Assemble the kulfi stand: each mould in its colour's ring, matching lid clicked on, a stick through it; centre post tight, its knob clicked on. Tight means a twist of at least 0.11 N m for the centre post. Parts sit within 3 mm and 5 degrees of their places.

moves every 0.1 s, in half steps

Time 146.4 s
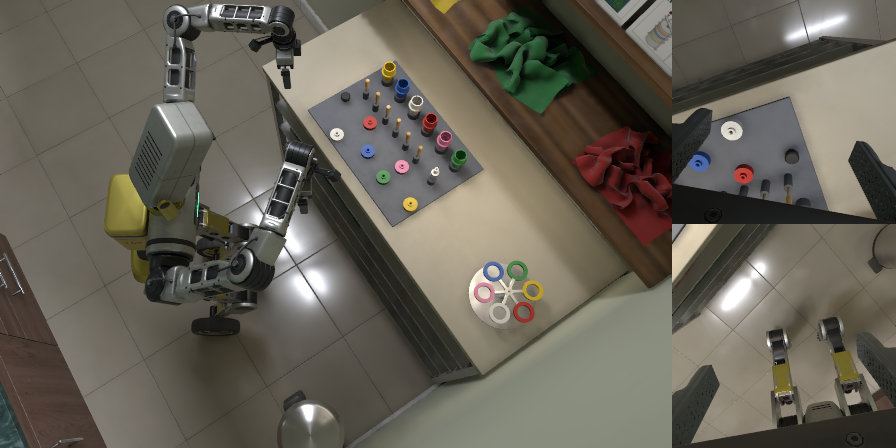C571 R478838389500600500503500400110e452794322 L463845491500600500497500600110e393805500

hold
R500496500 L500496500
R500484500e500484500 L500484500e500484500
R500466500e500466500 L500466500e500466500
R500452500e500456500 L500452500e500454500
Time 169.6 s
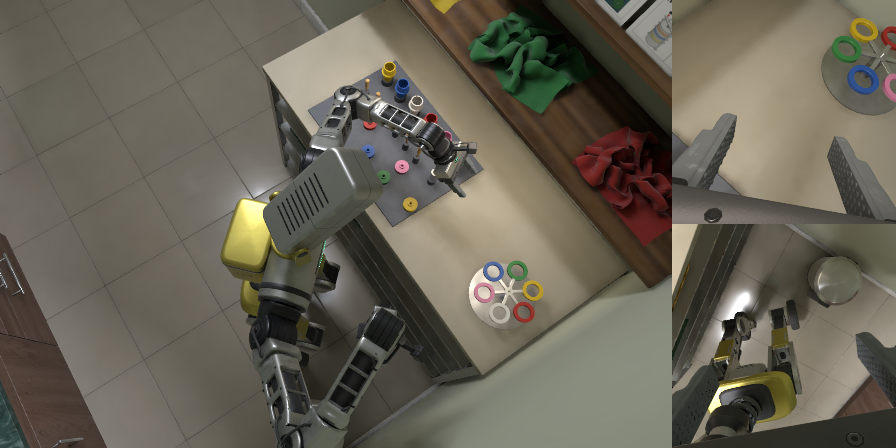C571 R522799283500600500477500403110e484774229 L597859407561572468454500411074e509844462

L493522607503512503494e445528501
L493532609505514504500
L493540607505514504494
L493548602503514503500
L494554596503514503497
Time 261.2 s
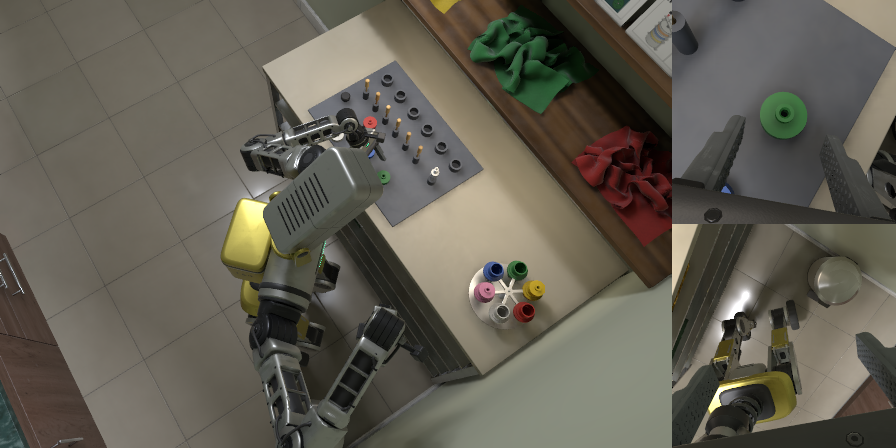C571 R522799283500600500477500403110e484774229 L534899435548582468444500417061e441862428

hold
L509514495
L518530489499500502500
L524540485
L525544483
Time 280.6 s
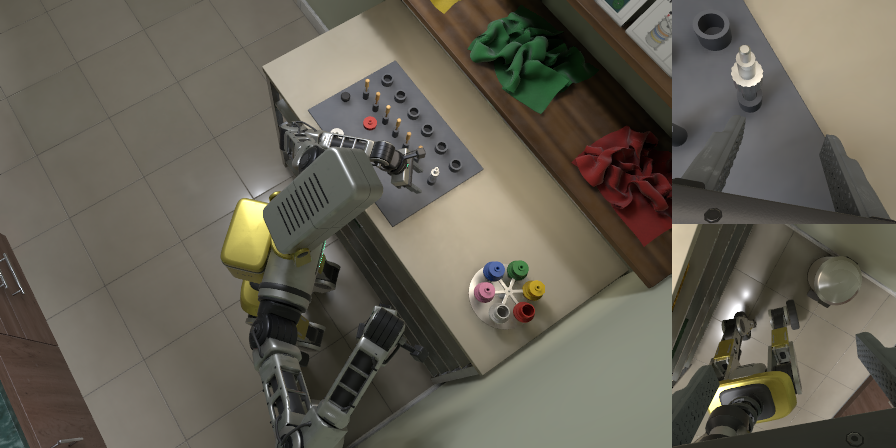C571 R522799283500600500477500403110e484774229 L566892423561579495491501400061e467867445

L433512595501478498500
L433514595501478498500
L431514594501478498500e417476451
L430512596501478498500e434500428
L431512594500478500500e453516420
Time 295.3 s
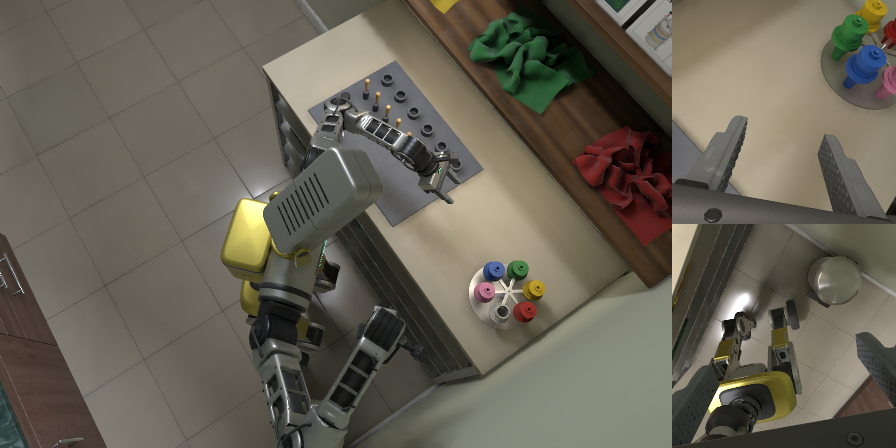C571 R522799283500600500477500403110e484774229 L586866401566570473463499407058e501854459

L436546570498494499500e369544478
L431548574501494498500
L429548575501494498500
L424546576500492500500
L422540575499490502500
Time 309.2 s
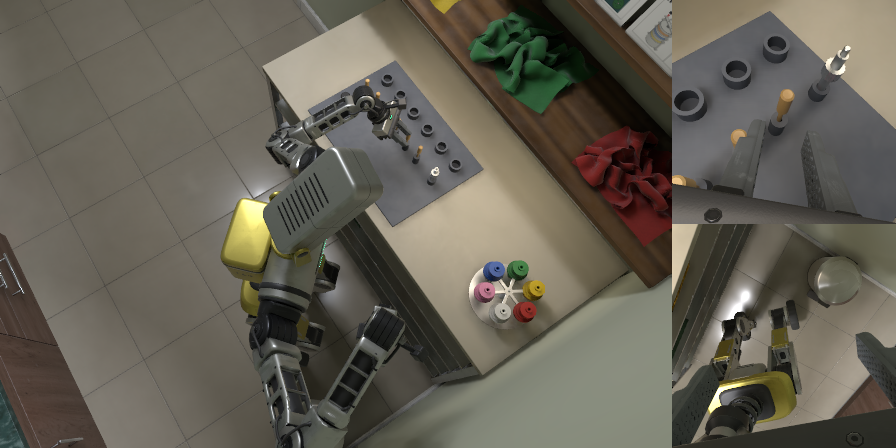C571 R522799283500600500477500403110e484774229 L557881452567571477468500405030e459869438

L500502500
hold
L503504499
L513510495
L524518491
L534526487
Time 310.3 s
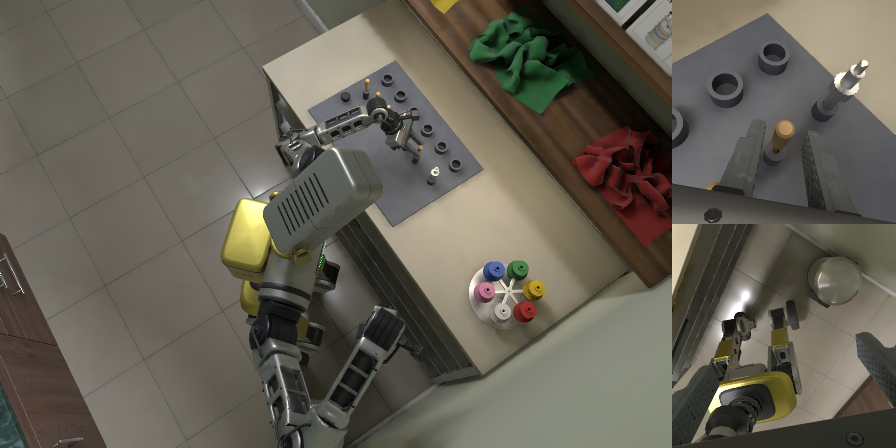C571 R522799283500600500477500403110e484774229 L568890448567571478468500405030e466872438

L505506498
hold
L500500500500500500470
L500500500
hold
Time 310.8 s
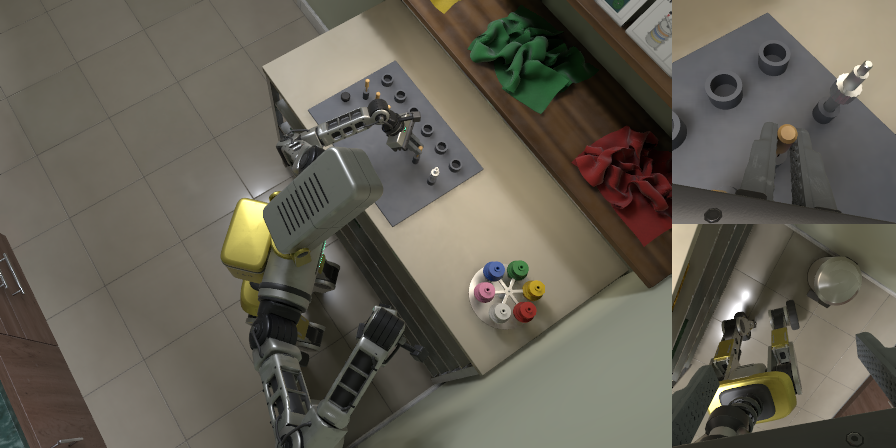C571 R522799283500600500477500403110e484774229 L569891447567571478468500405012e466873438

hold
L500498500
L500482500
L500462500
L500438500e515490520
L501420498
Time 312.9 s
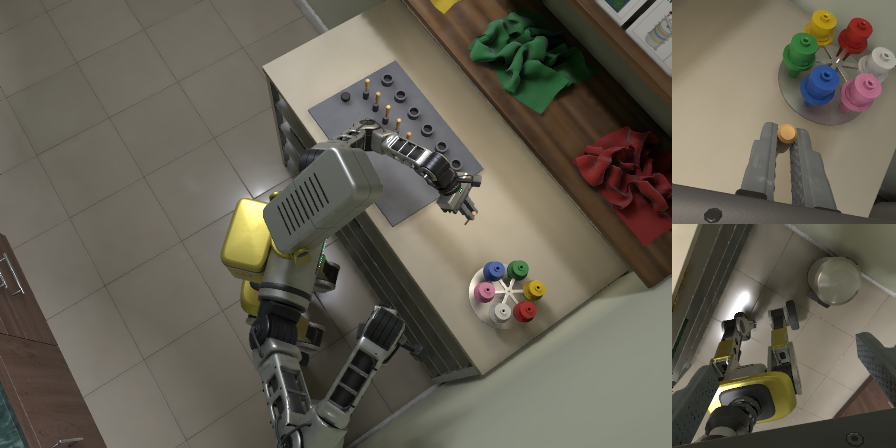C571 R522799283500600500477500403110e484774229 L601861378560570462447500415012e525861442

L562500401499514497500
L563500404498512499500
L567500405498512499500
L571498407499512497500
L573498410501510498500
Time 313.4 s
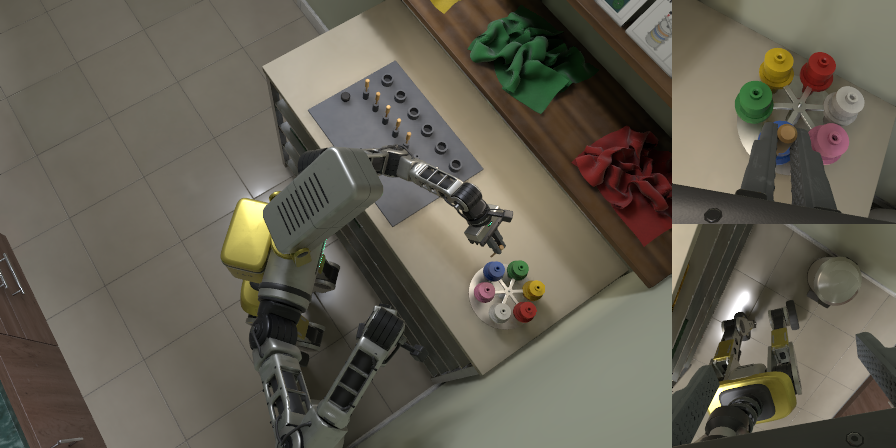C571 R522799283500600500477500403110e484774229 L619861353556570455438500422012e543860421

L574500413500510500500
L575500416498510499500
L569500426499508497500
L555500441499506497500
L535500461498506499500
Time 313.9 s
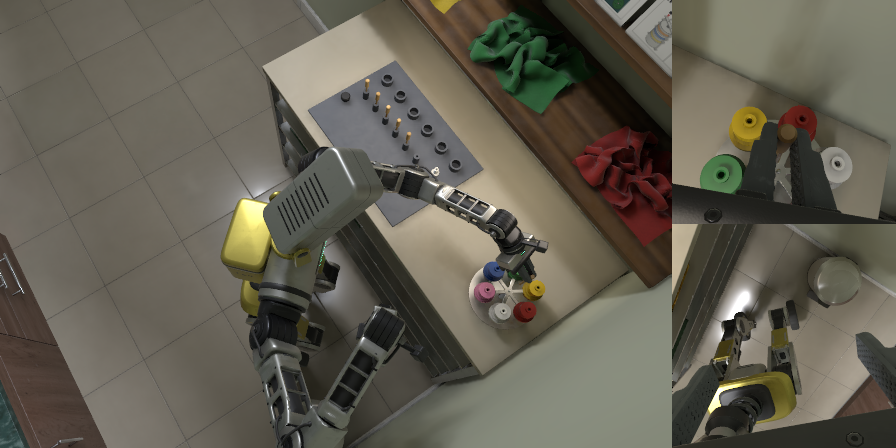C571 R522799283500600500477500403110e484774229 L637861333553569451432500427012e555850400

L519500478
hold
L502500496
L501500498
hold
L501500498
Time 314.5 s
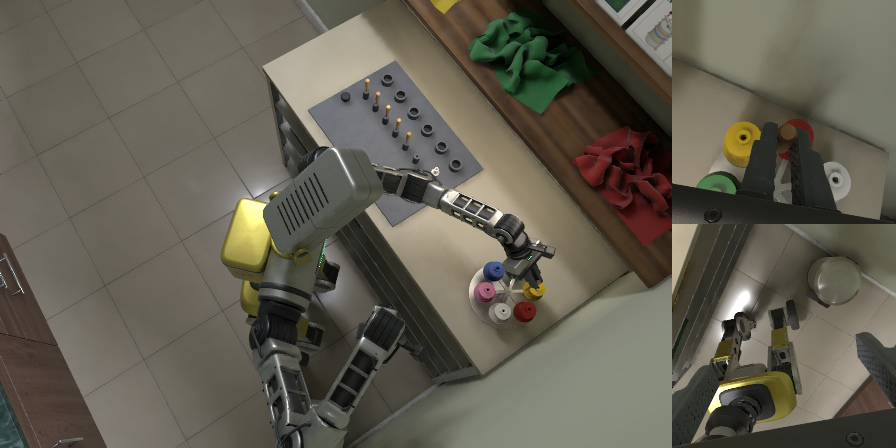C571 R522799283500600500477500403110e484774229 L640861330552569450431500428012e556848397

L502502486
L506502468
L510504449503500499500e504486451
L513508438
L510512449
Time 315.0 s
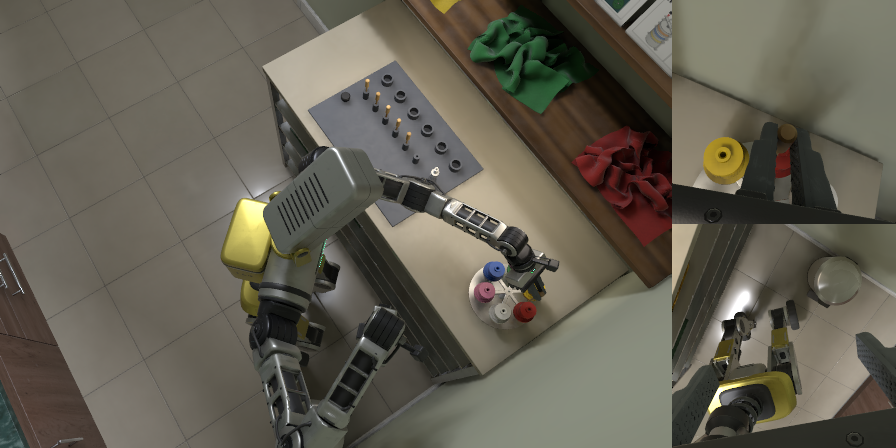C571 R522799283500600500477500403110e484774229 L642862320552569450431500428012e557845388

L503518473
L501520492
L501518498
L500522500
L498530499
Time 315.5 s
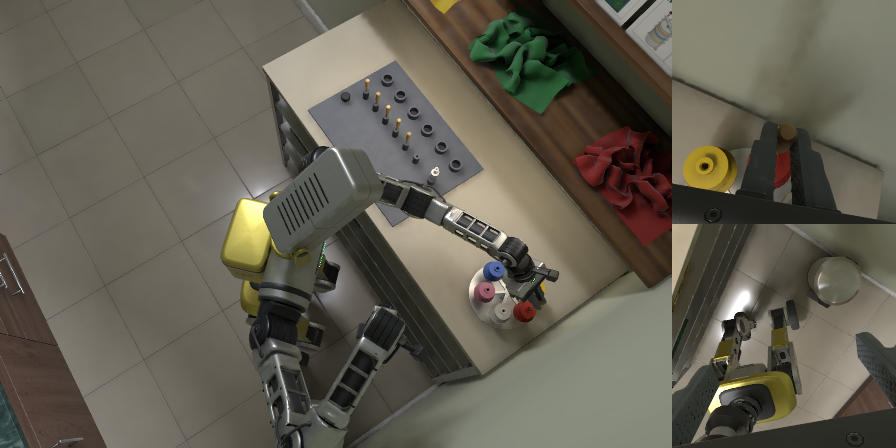C571 R522799283500600500477500403110e484774229 L642867317552569451431501428012e556845385

L500540500
L500546500
L500548500
L500546500
L500536500
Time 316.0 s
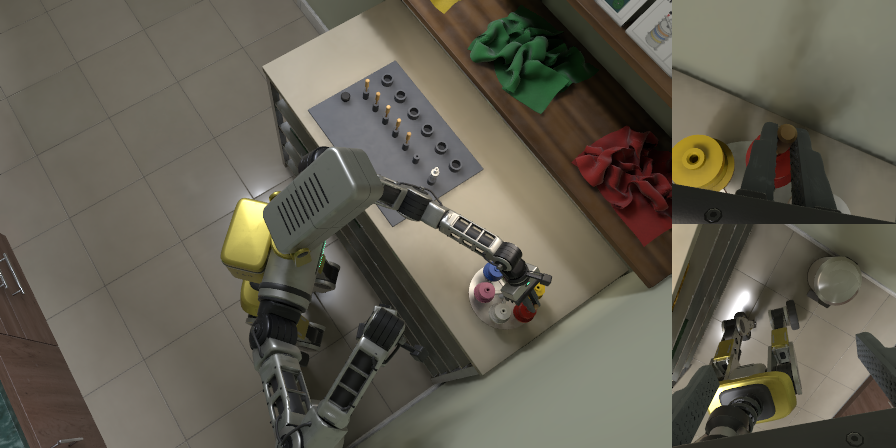C571 R522799283500600500477500403110e484774229 L642879317552569451431501428012e554849385

L500526500
L500512500
hold
hold
hold
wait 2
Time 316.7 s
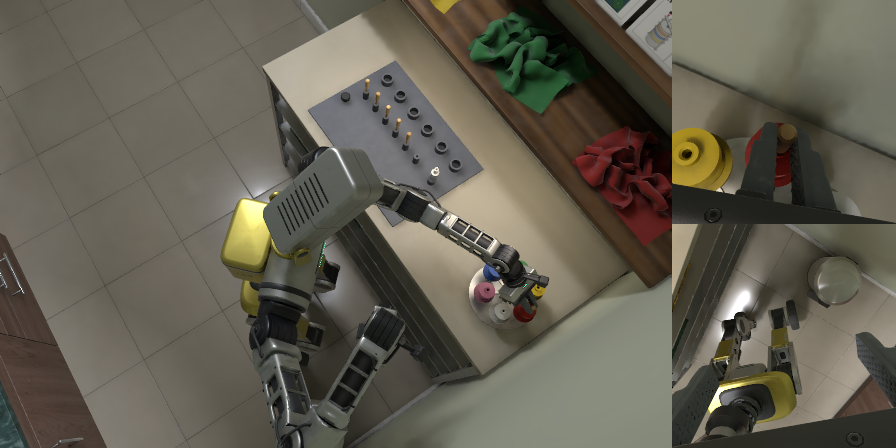C571 R522799283500600500477500403110e484774229 L642882317552569451431501428012e554850384

hold
hold
L499500502500500500513
hold
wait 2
L497494501
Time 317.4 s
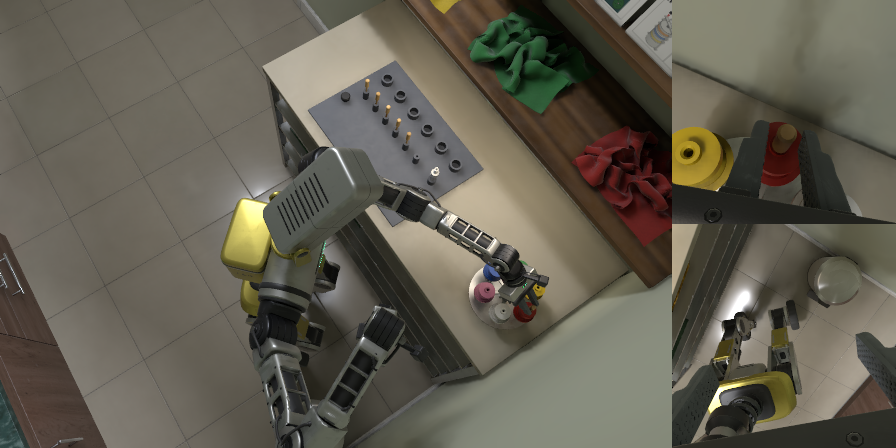C571 R522799283500600500477500403110e484774229 L642882317552569451431501428025e554850385

L492478507
L484466521
L472464538503498503500
L461470557507498510500e492520551
L451476579510496511500
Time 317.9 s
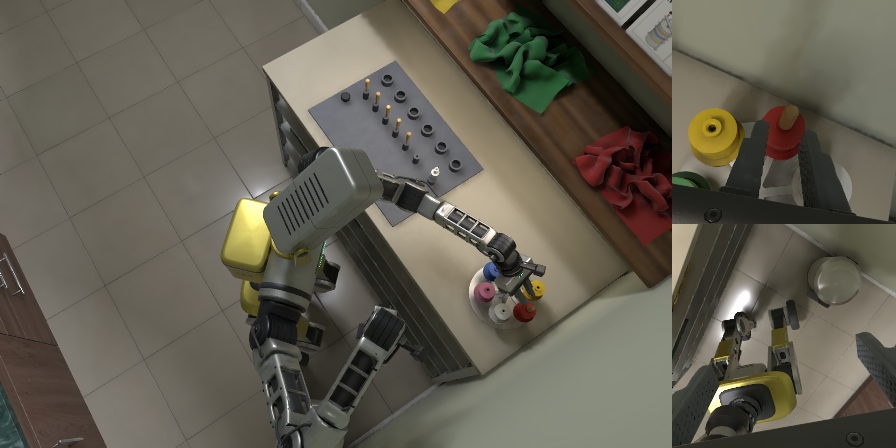C571 R522799283500600500477500403110e484774229 L636875325551572453432500427025e553854394

L443484593511496514500
L440486598513496515500
L438488599513496515500
L438490599513494515500
L440492600511494514503e475506570
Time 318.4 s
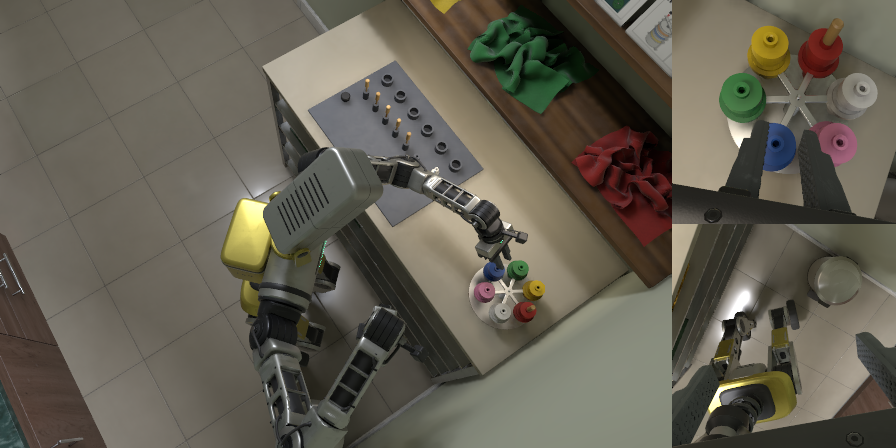C571 R522799283500600500477500403110e484774229 L620871350544582463435501424025e548857414

L440492598507496510500e464508574
L440494598502496505500e454508582
L440496598501496503500
L440500598501496503500
L440502598501496503500
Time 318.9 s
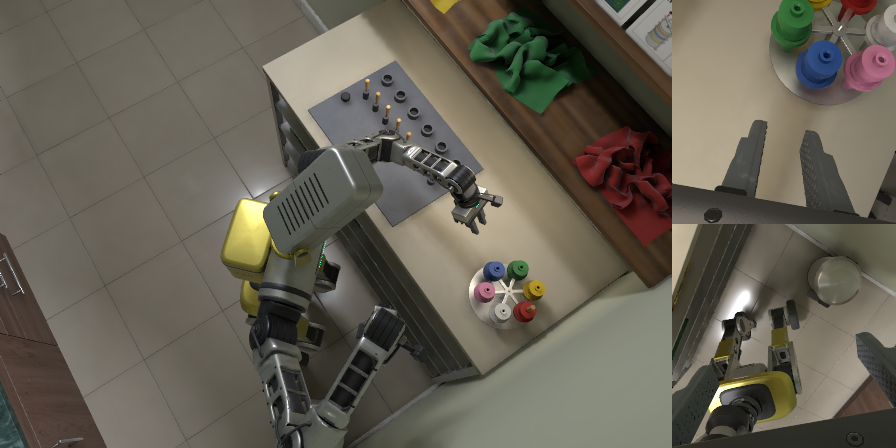C571 R522799283500600500477500403110e484774229 L604869377542585468439500421028e535858437

L440504598501496503500
L440504598500494500500e411478581
L441504596500494500500e404476571
L443504597e401480559
L443504597501496503500e400498536
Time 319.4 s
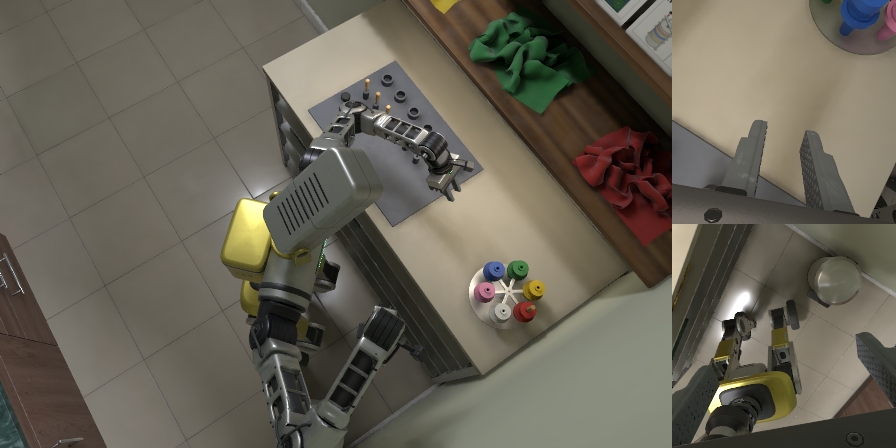C571 R522799283500600500477500403110e484774229 L588870402543585470442500418028e510853457

L441508596e402520513
L442510599500494500500
L441514601502494501500
L442514599500494500500
L443516597496494494500
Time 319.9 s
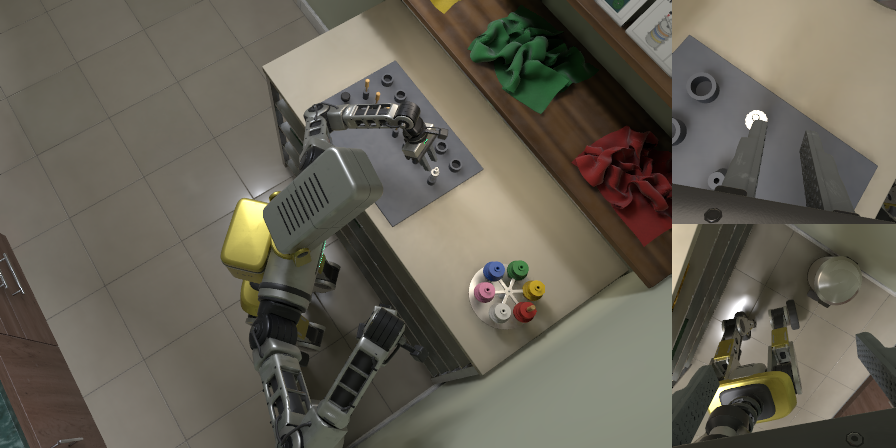C571 R522799283500600500477500403110e484774229 L572872428544585471446500416028e485860455

L443520597494494489500
L445522598492494488500
L446522596491494487500
L446524596491494485500
L448524591491496485500
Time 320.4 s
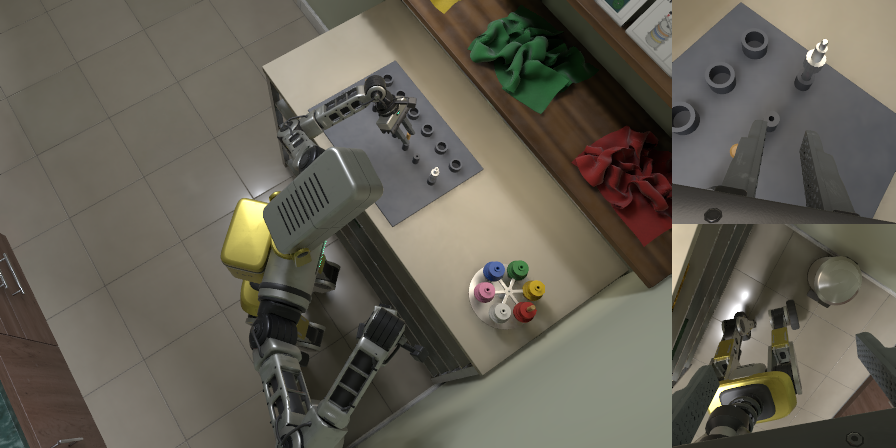C571 R522799283500600500477500403110e484774229 L557877453556576468450500413028e467867445

L455520574492496488500
L469514554495496491500
L482510531
L491506516
L497502507500500500500
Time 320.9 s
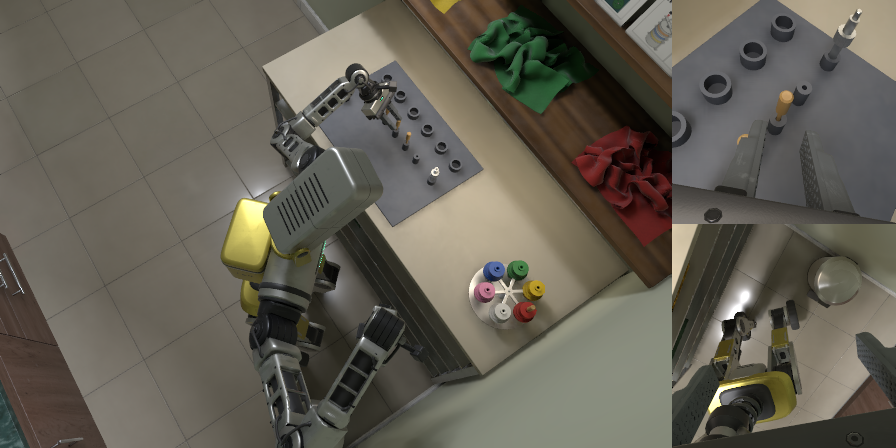C571 R522799283500600500477500403110e484774229 L549881466562571466452500412028e463868442

hold
hold
L511508494
L521516488
L531524481
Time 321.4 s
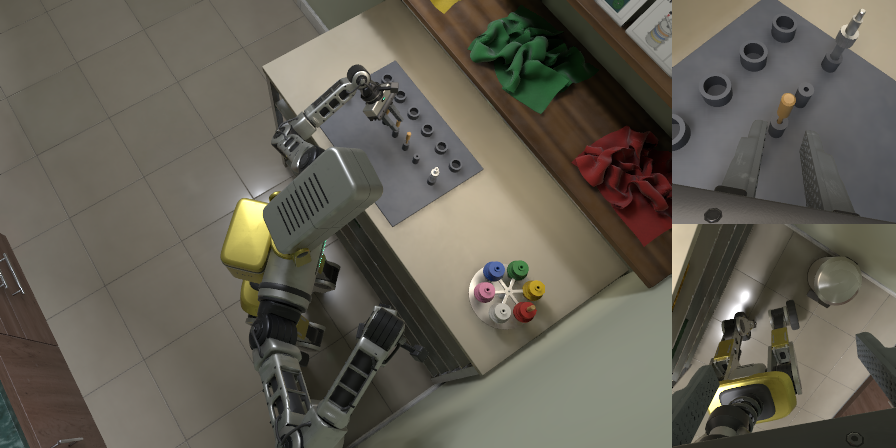C571 R522799283500600500477500403110e484774229 L551882465562571466452500412028e464868442

L536528479e522516490
L538528480
L532526482
L524522487
L515516491
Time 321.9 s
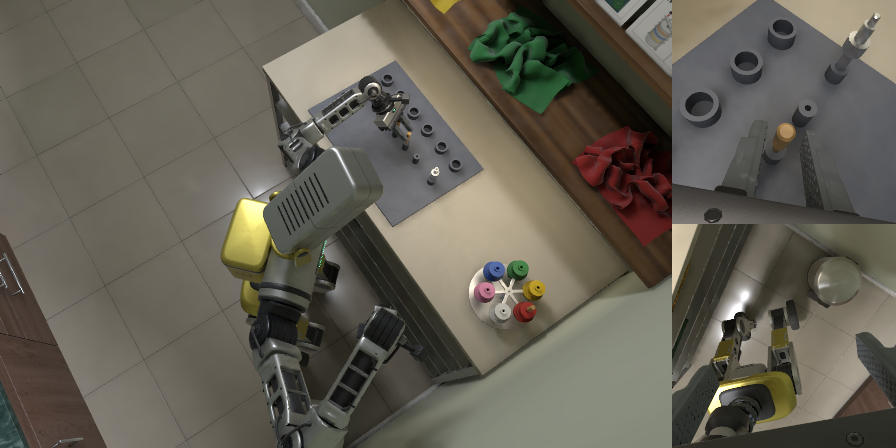C571 R522799283500600500477500403110e484774229 L560889460562571466452500412028e468871440

L506508496
L503502499
hold
L500500500500498500472
hold
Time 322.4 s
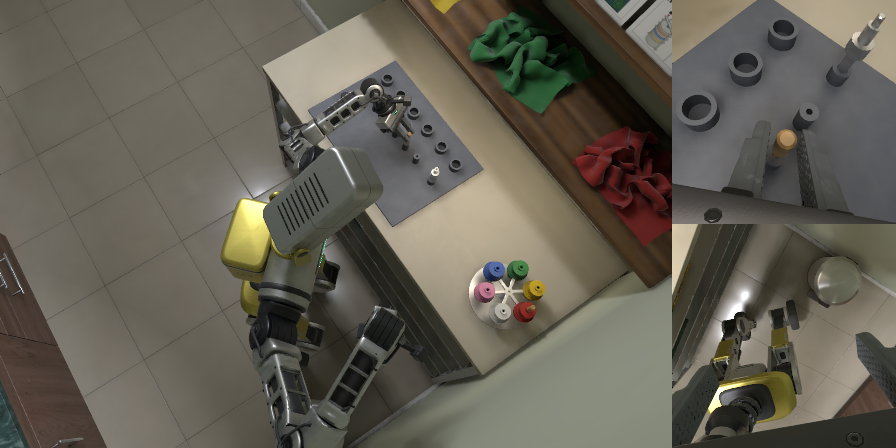C571 R522799283500600500477500403110e484774229 L561890460562571466452500412013e469872440

hold
hold
L500490500
L500470500
L500446500
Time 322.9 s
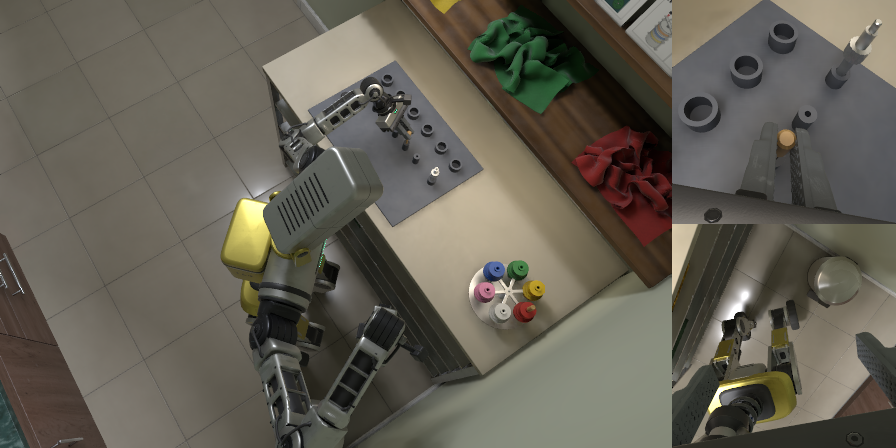C571 R522799283500600500477500403110e484774229 L561888460562571467453500412012e469871441

L500426500
L507418490
L522424470
L536436448
L549448430
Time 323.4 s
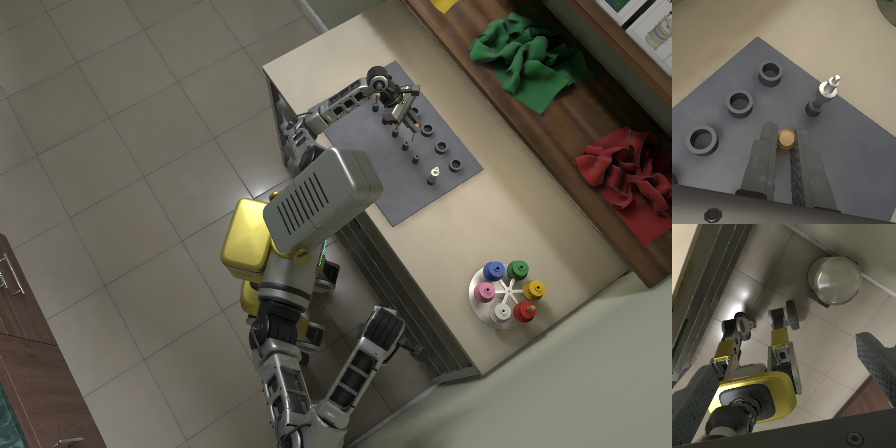C571 R522799283500600500477500403110e484774229 L565868454562571467453500412012e474866448

L558458421498498499500
L559460417e555490518
L560464415
L560468415501498498500
L560474415
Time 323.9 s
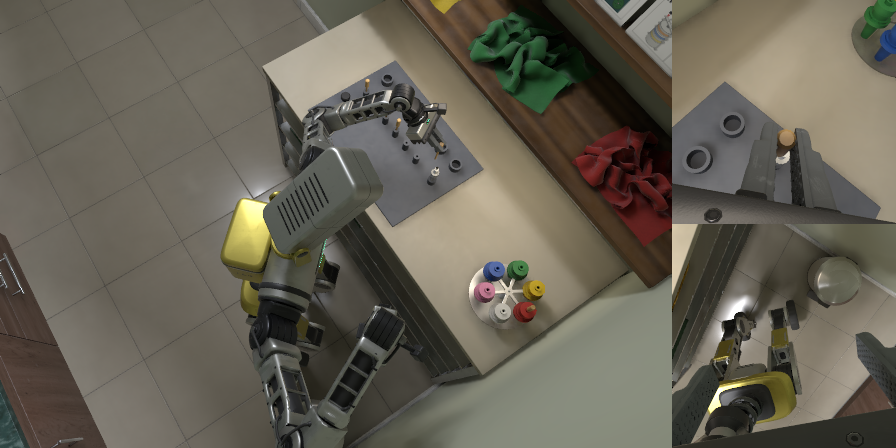C571 R522799283500600500477500403110e484774229 L581858432562571468454500411012e488861455

L562478412498498499500
L564484411498498499500
L564488411
L562492416500498500500
L557496423e579460496
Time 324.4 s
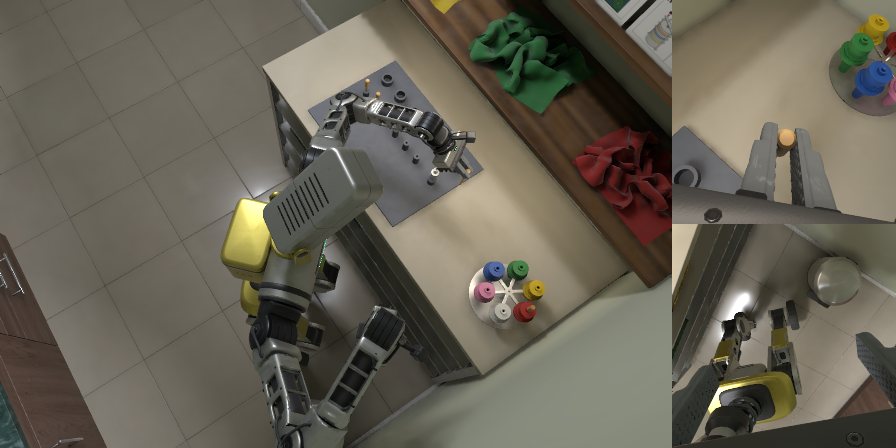C571 R522799283500600500477500403110e484774229 L598854408563571469456500410012e509847461

L555500426499498497500e579494470
L559500419e586524445
L563500414498498499500
L565500409
L566498407500498500500
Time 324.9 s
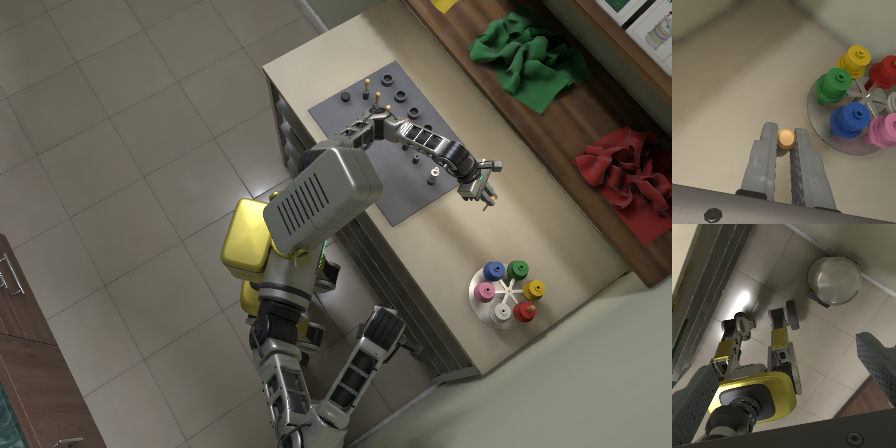C571 R522799283500600500477500403110e484774229 L614854387564571470457500410012e532850446

L564498406
L563500408
L563500408501498498500
L563500408
L563500408
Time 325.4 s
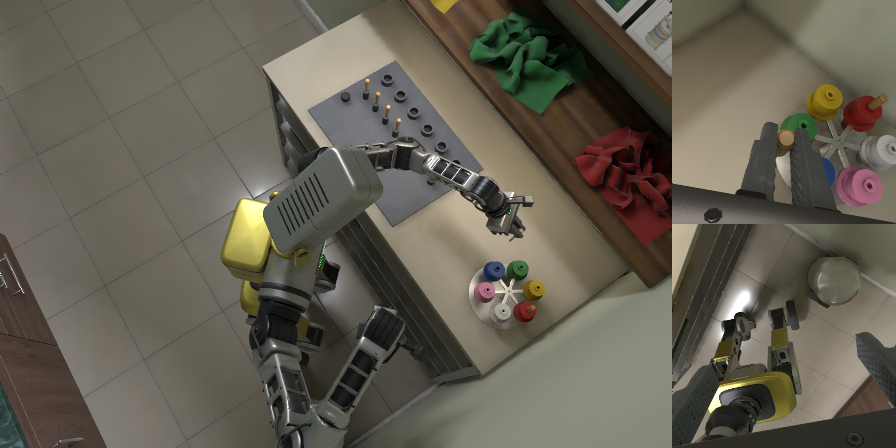C571 R522799283500600500477500403110e484774229 L632854363564571472459500409012e550850422

L562500412498500499500
L552500425498498499500
L537500442
L523502464
L511502481
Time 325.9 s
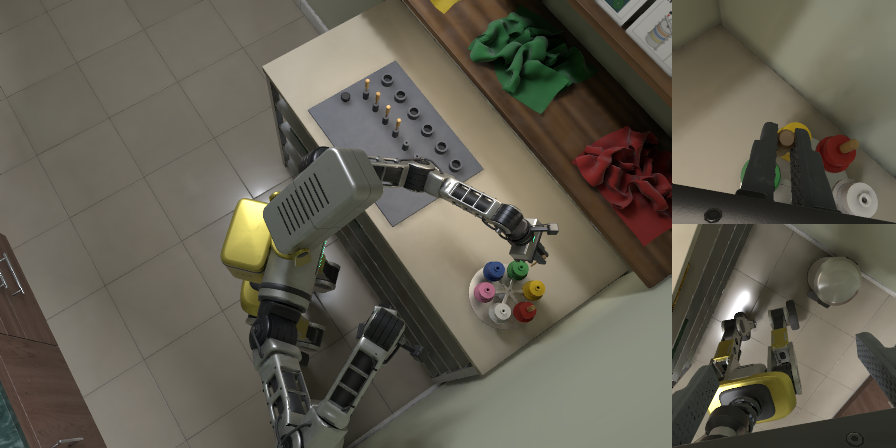C571 R522799283500600500477500403110e484774229 L644854346565571472460500408012e558844404

hold
hold
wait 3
L501502498
hold
hold
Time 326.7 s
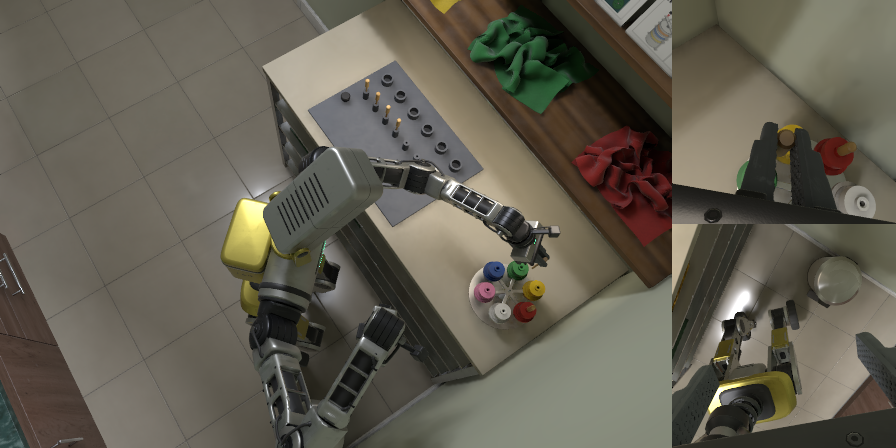C571 R522799283500600500477500403110e484774229 L644854345565571472460500408012e558844403

hold
L508508486
L519520471
L528532453
L532536449e508480449
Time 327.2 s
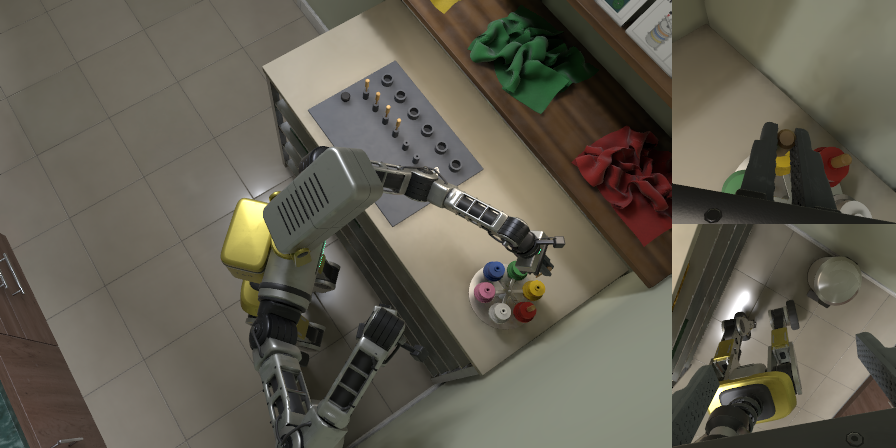C571 R522799283500600500477500403110e484774229 L649859337564571472460500408012e559842397

L525534459e507480459
L515530476500500500500
L507524490
L501520498
L499524502
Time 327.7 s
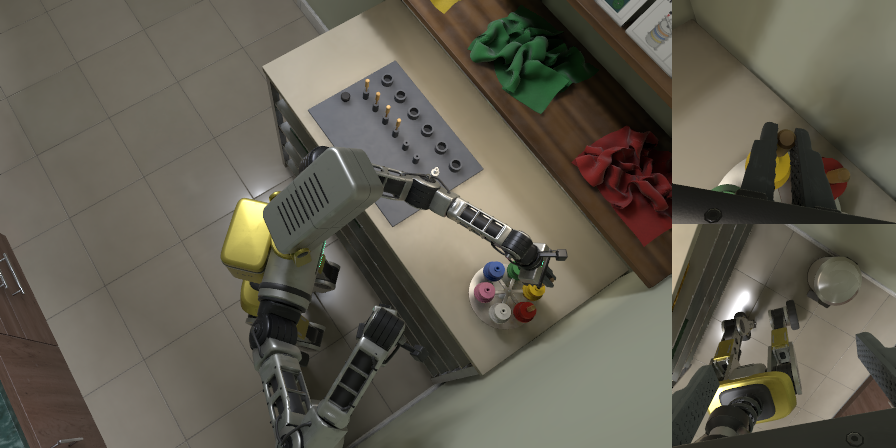C571 R522799283500600500477500403110e484774229 L652866333565571472460500408012e559840390

L500530500
L500540500
L500548500
L500550500
L500546500
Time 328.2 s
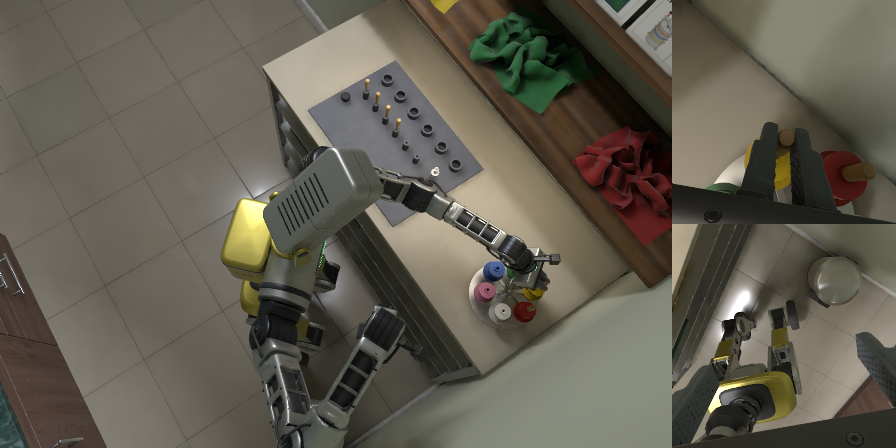C571 R522799283500600500477500403110e484774229 L652878333564571472460500408012e557844390

L500536500e497504501
L500526500e501498503
hold
L499504502
hold
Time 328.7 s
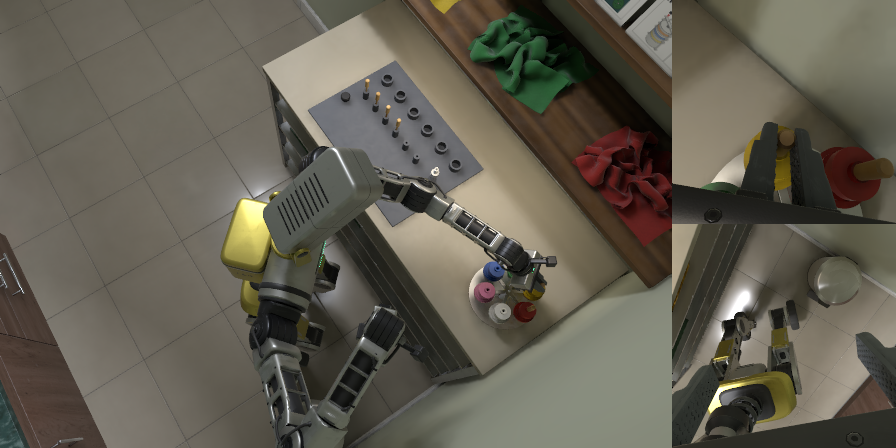C571 R522799283500600500477500403110e484774229 L652883333565571472460500408012e557845390

hold
L500500500500500500513
hold
hold
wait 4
L501498498e496508489
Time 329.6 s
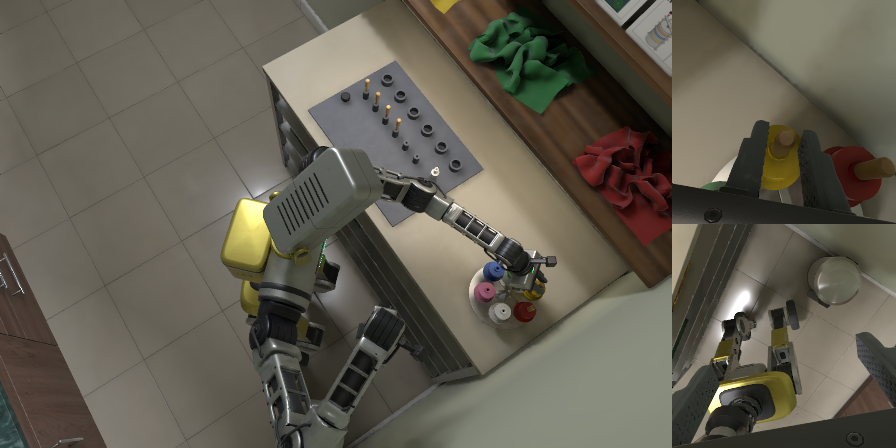C571 R522799283500600500477500403110e484774229 L652883333565571472460500408025e557845390

Le492516483
Le490516482
hold
hold
hold
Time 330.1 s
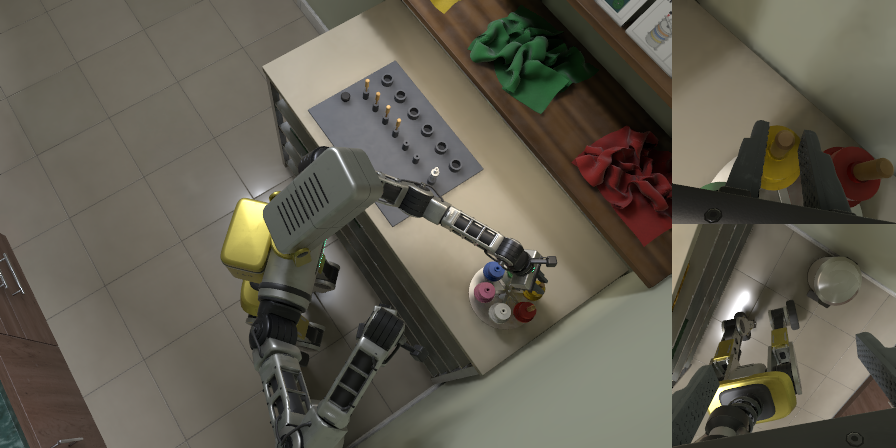C571 R522799283500600500477500403110e484774229 L652882333564571472460500408025e555848387

L491482505
L482466511e504502535
L471462524502498505500e507494553
L462466540504496511500e507492558
L446470561505492518500
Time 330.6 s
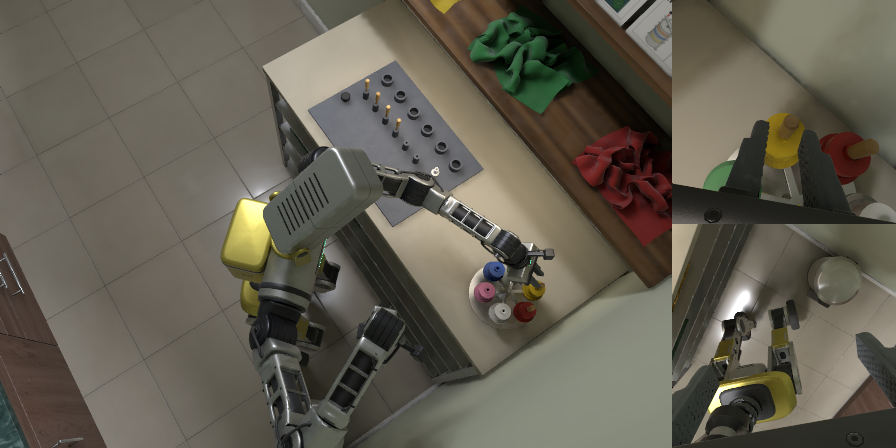C571 R522799283500600500477500403110e484774229 L646875338563573474461500408025e556847397

L433474580507490523500
L427478590510490526500
L426478592509490528500
L426480592508490526500
L426484592509490524500
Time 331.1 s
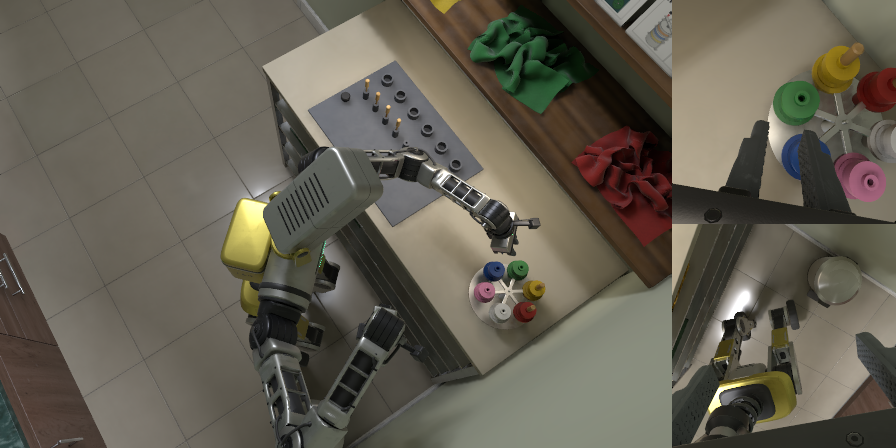C571 R522799283500600500477500403110e484774229 L627868361547587484470499405025e553848416

L425488593506488520500
L427490594504488515503
L428494592502488510500
L428498592502486505500
L428502592500486504500e436500583
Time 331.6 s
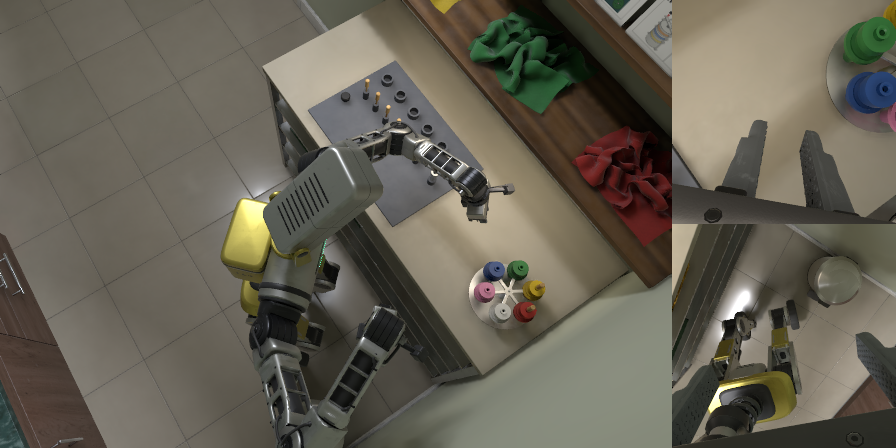C571 R522799283500600500477500403110e484774229 L607866385539592492481500402028e542847437

L428504592500488504500
L429504593501488503500
L434502589499488502500
L450502563499492502500
L471502535
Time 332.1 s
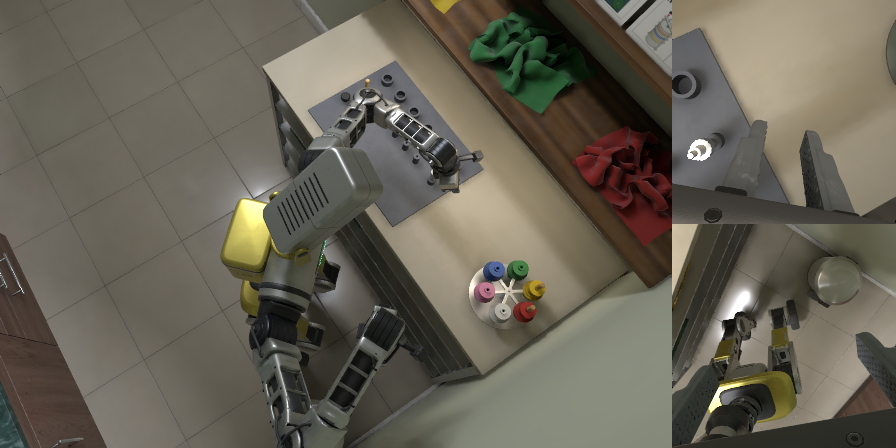C571 R522799283500600500477500403110e484774229 L589867407538592496491499400028e522839459

L482502525501498503500
L483500523501496503500
L482500525500496500500
L482502525e468428527
L481502527500498500500e466370526
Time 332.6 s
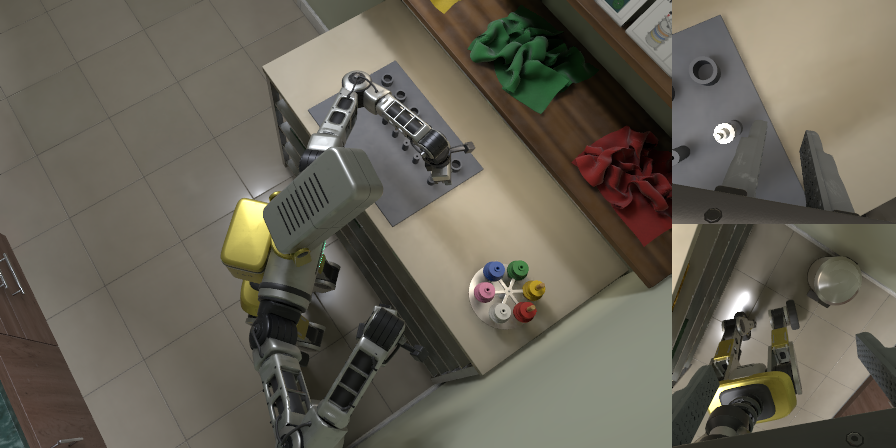C571 R522799283500600500477500403110e484774229 L584867413538593497494499400028e514827466

L479500521
L473500525499498502500
L468500541499492502500
L463502547499492502500
L461504553499492502500
